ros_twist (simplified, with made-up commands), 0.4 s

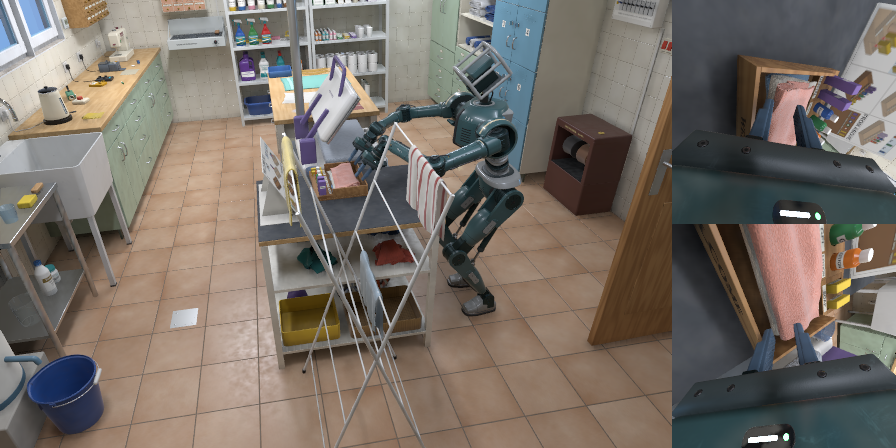R 632 -189 82, 61 -1 -80, 80 0 61, 28. L 633 15 90, 62 0 -78, 78 0 62, 29. Base. Camera 1034 2109 1134, -11 -84 -52, -99 15 -4

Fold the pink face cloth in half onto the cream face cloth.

right_twist: {linear: {x: 0.012, y: -0.002, z: -0.013}, angular: {x: 0.00, y: 0.14, z: -0.01}}
right_gripper: {position: 0.028}
left_twist: {linear: {x: 0.011, y: 0.000, z: -0.012}, angular: {x: -0.01, y: 0.08, z: 0.00}}
left_gripper: {position: 0.029}
cmd_vel: {linear: {x: 0.000, y: 0.000}, angular: {z: 0.000}}
